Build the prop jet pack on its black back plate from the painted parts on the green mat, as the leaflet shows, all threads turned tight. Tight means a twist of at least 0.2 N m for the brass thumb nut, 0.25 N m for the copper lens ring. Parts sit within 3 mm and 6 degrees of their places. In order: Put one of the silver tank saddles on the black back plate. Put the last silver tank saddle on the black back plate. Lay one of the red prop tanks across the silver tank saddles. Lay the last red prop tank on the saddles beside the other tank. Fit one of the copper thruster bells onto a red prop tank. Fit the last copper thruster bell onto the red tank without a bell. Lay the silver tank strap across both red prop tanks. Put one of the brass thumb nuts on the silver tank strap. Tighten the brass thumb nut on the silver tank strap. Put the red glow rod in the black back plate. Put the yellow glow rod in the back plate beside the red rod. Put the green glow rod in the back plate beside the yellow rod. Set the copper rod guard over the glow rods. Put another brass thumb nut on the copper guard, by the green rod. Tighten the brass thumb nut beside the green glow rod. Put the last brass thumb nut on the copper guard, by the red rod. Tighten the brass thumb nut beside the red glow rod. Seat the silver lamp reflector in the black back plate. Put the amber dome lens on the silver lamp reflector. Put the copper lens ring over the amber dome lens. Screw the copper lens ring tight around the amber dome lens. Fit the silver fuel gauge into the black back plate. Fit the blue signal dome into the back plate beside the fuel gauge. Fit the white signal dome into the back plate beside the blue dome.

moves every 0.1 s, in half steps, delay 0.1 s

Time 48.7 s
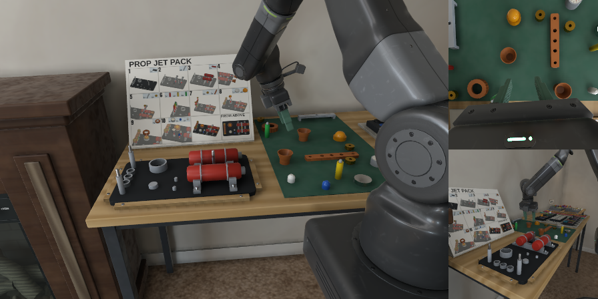C527 R548591460539592505511501401048e538467397

R551510542503498475500
R541516529501500487500
R527514515
R512506504
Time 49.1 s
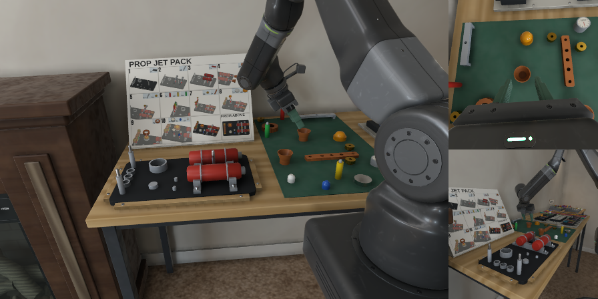C527 R558594469553585506512500401048e538474406

hold
hold
hold
R500500500
R504504499500500500507
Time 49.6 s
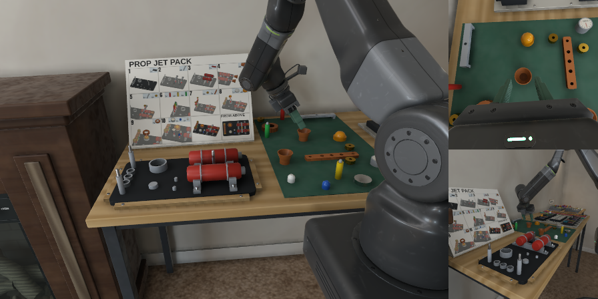C527 R559594469553585506512500401048e539475406

R515522500
R527540502
R527540502
R521530498
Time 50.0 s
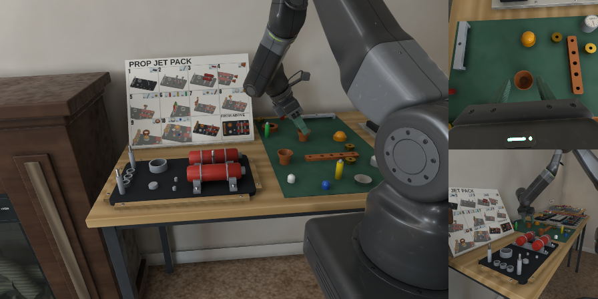C527 R562599470553585506512500401055e539478409

R512514497
hold
hold
hold
hold
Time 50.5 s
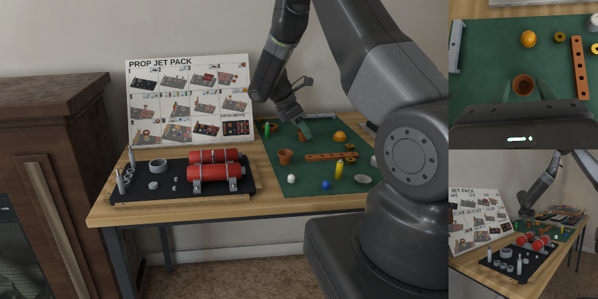C527 R565603470553585506512500401055e540480412

hold
R499498498
hold
R499498498
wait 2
R502498499500500500460
R502498499500500500460
R501500497500500500460
hold
R499498498502500499460
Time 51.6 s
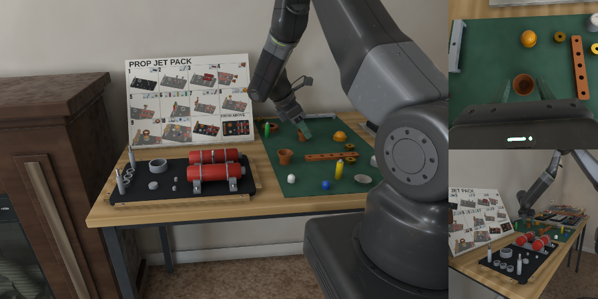C527 R565603470553585506512500401054e540480412

R500498500502500499490
R499494498501500502490
R498476494499500503490
R492460486500500504500
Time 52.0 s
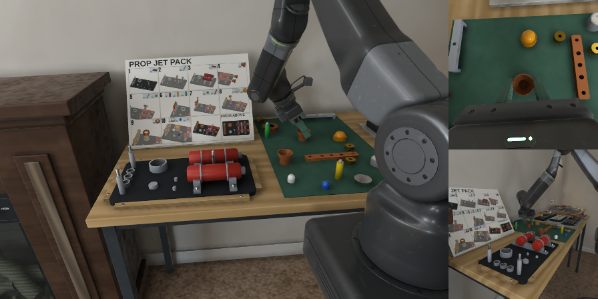C527 R564603470552585507512500401040e540480411

R481458469500500517500
R472464455498500529500
R468472450497502536500
R467482453497502537500
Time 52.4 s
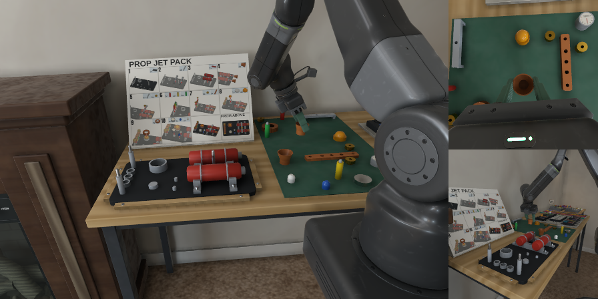C527 R560595464542591506512501401040e543470403

R467486453497502537500
R464486452497502537500
R464488452497500537500
R466490451497500537500
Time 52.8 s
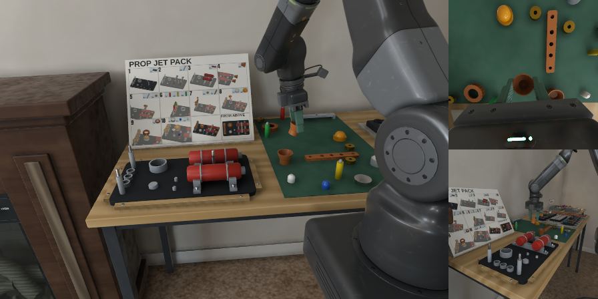C527 R553591454515599504510503401040e547461394

R466492451496502538500
R465496449496502538500
R465500449496500538500
R465502449496500538500
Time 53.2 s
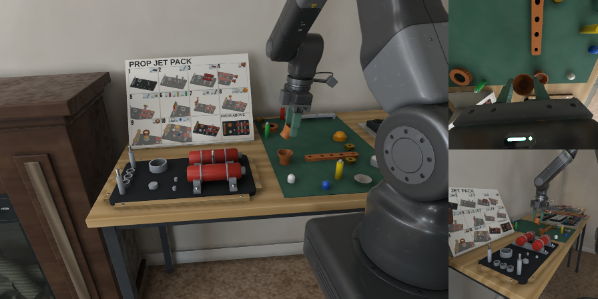C527 R545590443487599502509503400040e552456388

R465504449497500537500
R465506449497500537500
R466508451496500538500
R468512452496500538500
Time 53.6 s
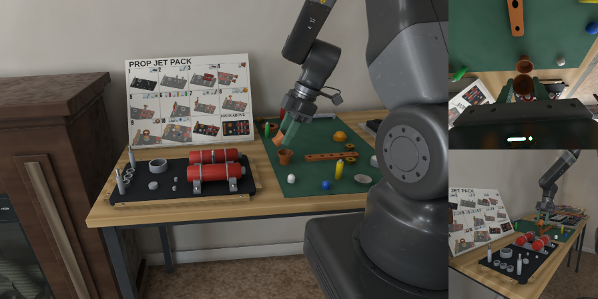C527 R538591434463593500508503400040e557455387

R468514452496500538500
R468516452495500536500
R467516455493500537500
R467516453494500539500
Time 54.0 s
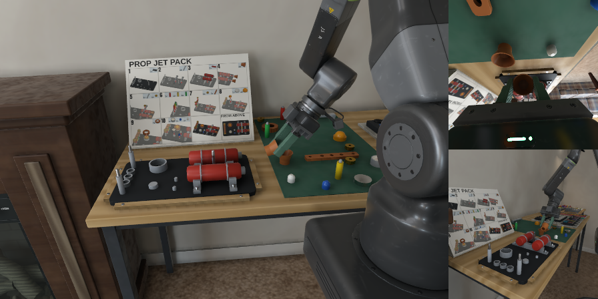C527 R530594422436577498507502400040e562459395

R464518452496500538500
R462520453498500533500
R464522463498500522500
R470520473
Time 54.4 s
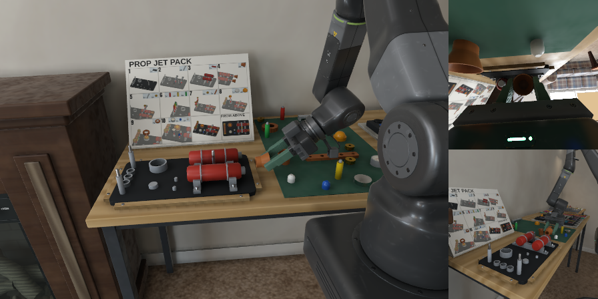C527 R522598413418557496506501400040e566470408

R482512486499500503500
hold
hold
hold
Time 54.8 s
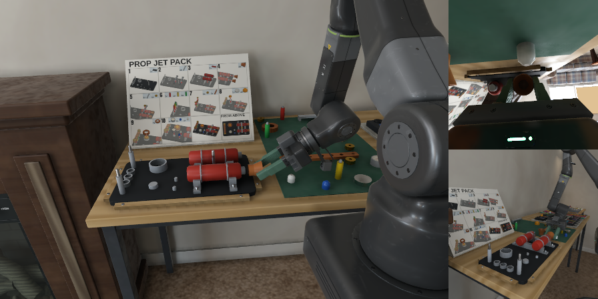C527 R518601409415553495506500400040e565475412

R497498497
R492496497
R490496495
R490498497
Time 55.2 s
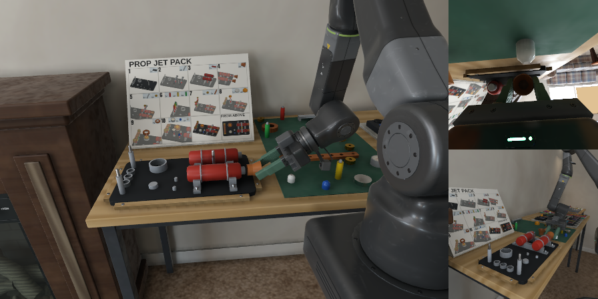C527 R517601409416553495506500400040e564475412

R489500498
R489500498
R489498498
R490498497
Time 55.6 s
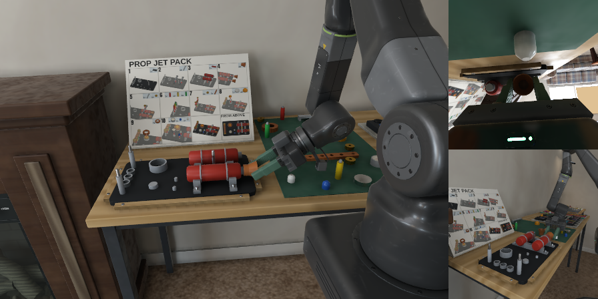C527 R514601409416553495506500400040e562475412

R492498497
hold
hold
hold
R489502498
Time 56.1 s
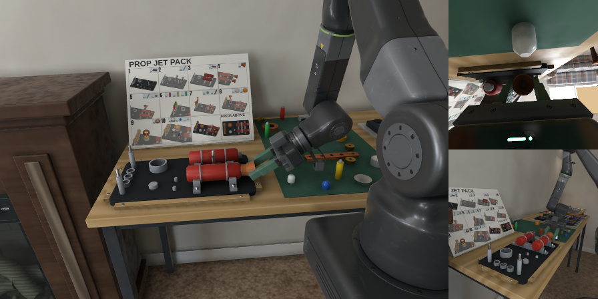C527 R513601409416553495506500400040e560475412

R480504497
R473504498
R469506497
R469506497
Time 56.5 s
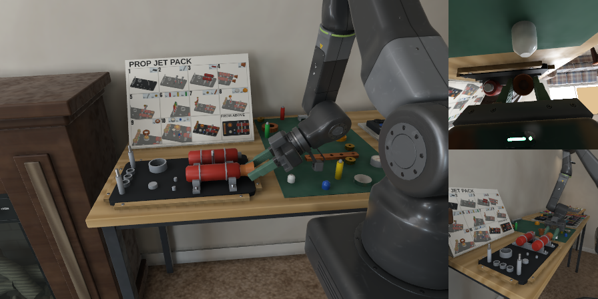C527 R512601409416554495505500400040e559475412

hold
hold
hold
R489498498501500502510
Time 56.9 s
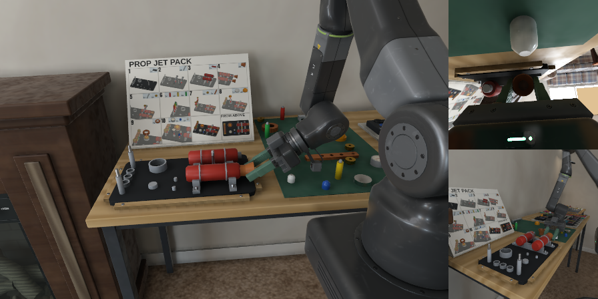C527 R511601409416554495506500400040e558475412

R500494500
R506494500
R512498497499500498500
R519500499500500485500
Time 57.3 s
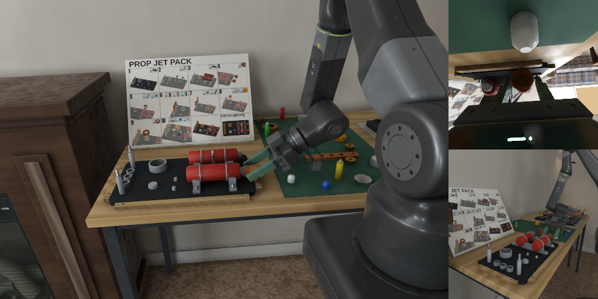C527 R512601409416554495506500400050e559474411

R519502499502500473500
R518502497501500465500
R519504499503500463500
R520504501503500463500
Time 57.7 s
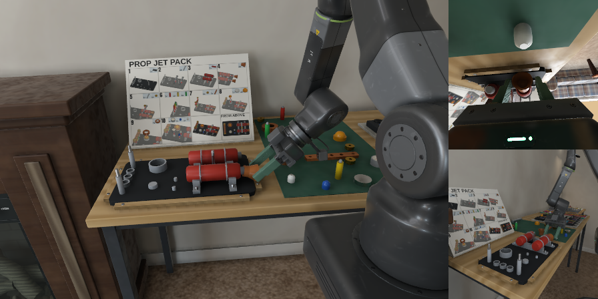C527 R516601409429570495506500400050e556467403

R519504499502500461500
R519502499502500461500
R519504499502500461500
R514506499502500461500
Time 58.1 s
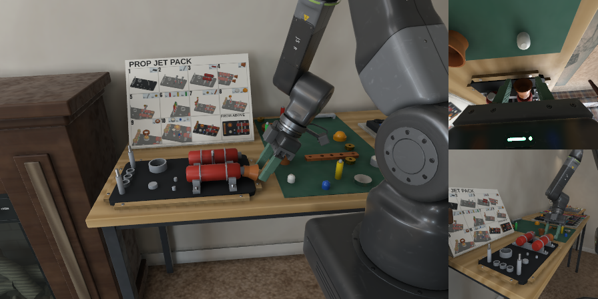C527 R520602409452588497506500400050e548459391

R508508499502500461500
R504508499503500463500
R501508497503500463500
R499508498502500461500
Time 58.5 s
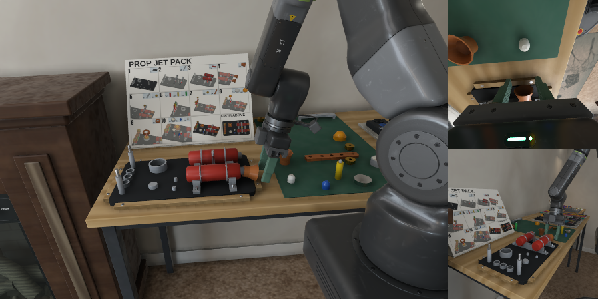C527 R522604409479598498506499400050e537457383

R497506499503502464500
R497504499504502477500
hold
hold
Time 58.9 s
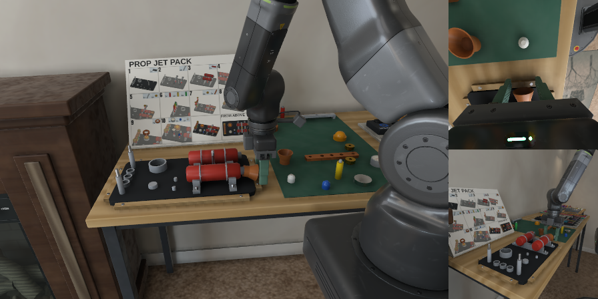C527 R521605409500600500506500400050e527459379

hold
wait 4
R504500499
hold
R502498499
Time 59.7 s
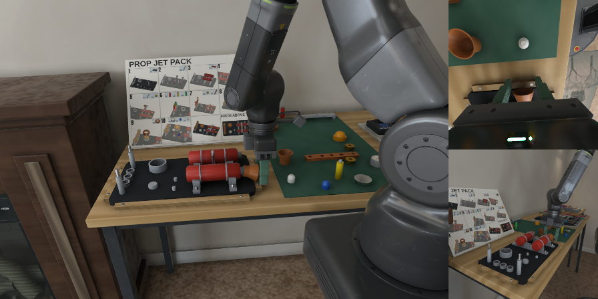C527 R521605409500600500506500400050e527459379

hold
R502498499500500500460
R502500499500500500460
R502500499500500500460
R502500499500500500464
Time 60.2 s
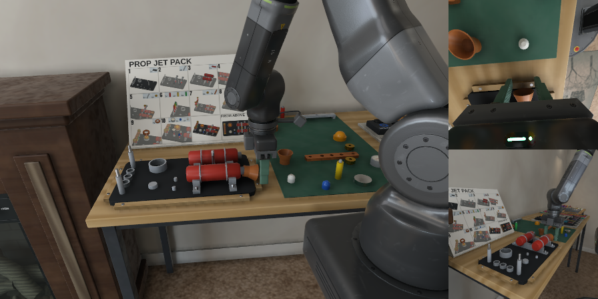C527 R521605409500600500506500400046e527459379

hold
hold
hold
R499498498
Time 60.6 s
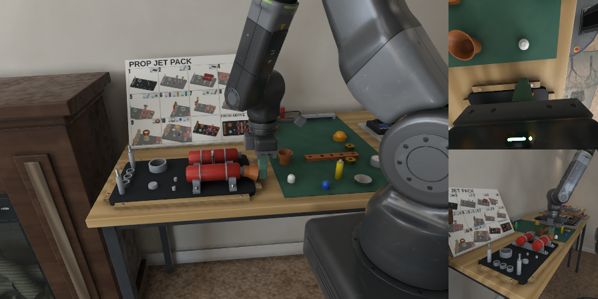C527 R522605409500600500506500400000e527459379

R495498498
R487498499
R480498499
R481500501
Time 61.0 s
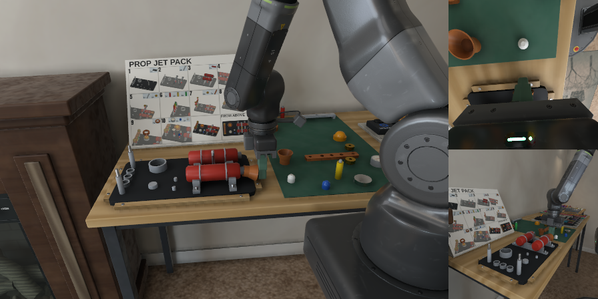C527 R521605409500600500505500400000e527459378

R479502502
R477502501
R472500500
R470502501
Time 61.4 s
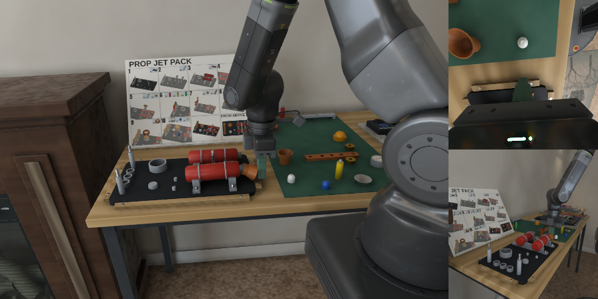C527 R521605409500600499505499400000e526459378

R467502502
R465502503
R465502505503498501500
R465504505
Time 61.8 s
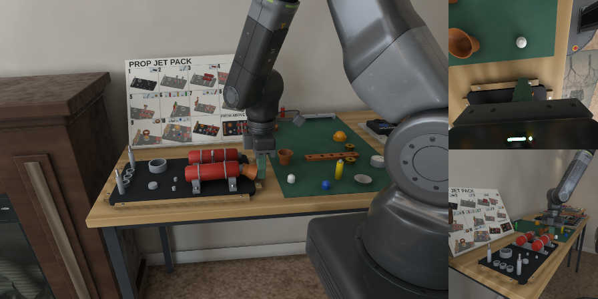C527 R521605408500600499505499400000e526459378

hold
R496500500500500500510 B500500500
R496500500500500500505
hold
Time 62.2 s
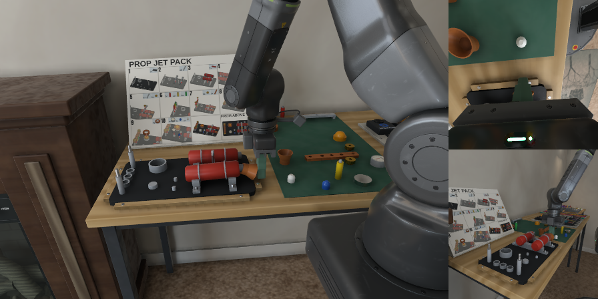C527 R521604408499600499505499400000e527459378

hold
hold
hold
R496500500
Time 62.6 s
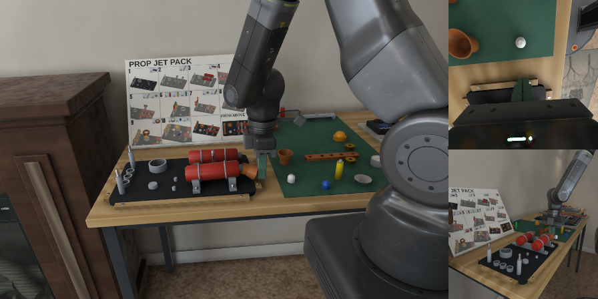C527 R521604408499600499504499400001e527459378

R498500501
R500500500
R502500499
R498502501
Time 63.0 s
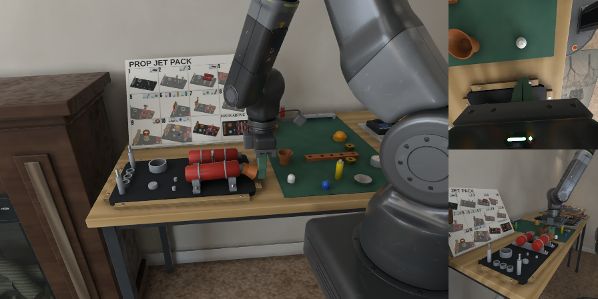C527 R521604408500600499505499400000e527459378

R488504503504498499500
R489504504
R500498504
R505496502
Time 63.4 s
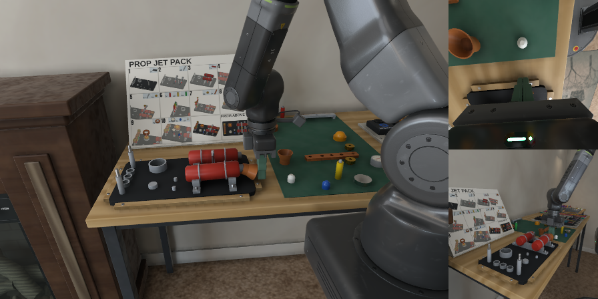C527 R521605409500600500505500400000e527459378

R506496500
R504498499
hold
hold
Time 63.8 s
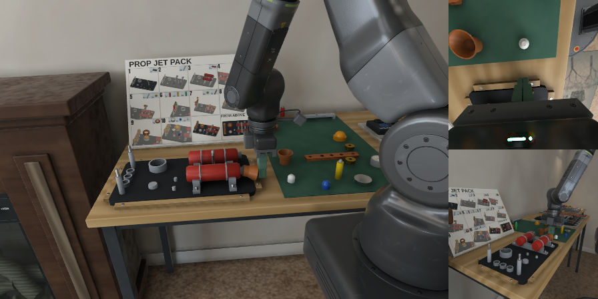C527 R521604409500600500505500400000e527459378

hold
R502498499500500500540
R502498499500500500540
R502500499500500500540
R502500499500500500540
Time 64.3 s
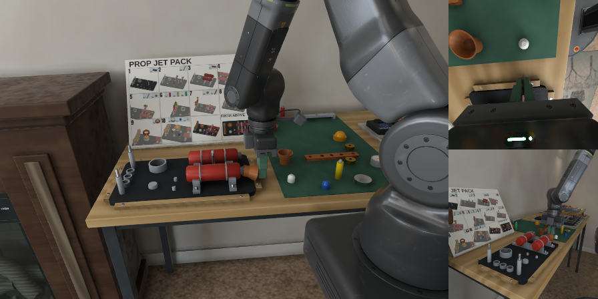C527 R521604409500600500505500400015e527459378

R502498499500500500520
hold
hold
hold
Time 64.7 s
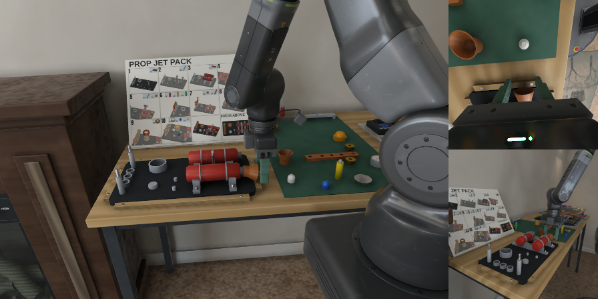C527 R521604409501600500505500400050e527459378

R497500499500500504500
R489500498498500518500
R484500498498500529500
R482498498500500532500
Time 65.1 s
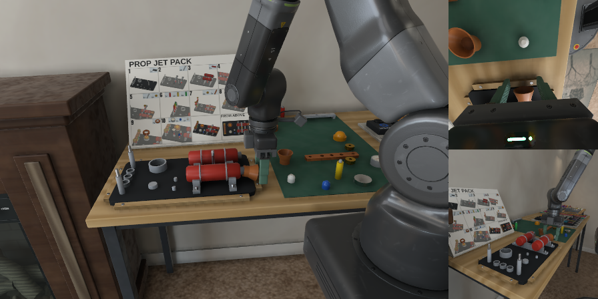C527 R521604409497600500505500400056e529458379

R485498500500500528500
R492498501500498515500
R497498499
hold
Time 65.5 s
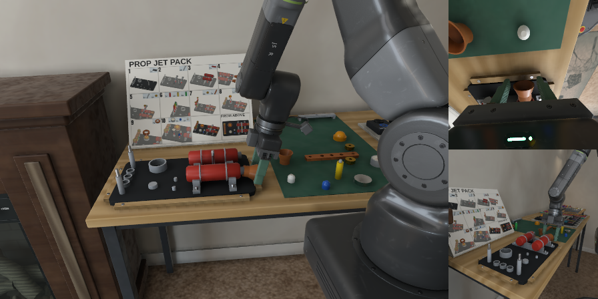C527 R517604409476597499506500400056e534458382

hold
R501500497500500500460
R503500497500502500460
R503500497500502500460
